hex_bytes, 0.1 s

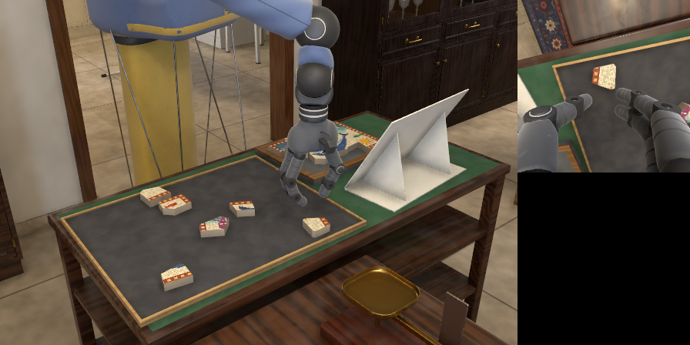R 104 621 1102, 0 100 0, -94 0 -35, 37, tips 0 -31 177, 15 29 178, -15 30 178. Camera 710, -1 46 89, 100 2 0

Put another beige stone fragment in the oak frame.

8187FF81A800800800C0580080F7F9800800800800800800
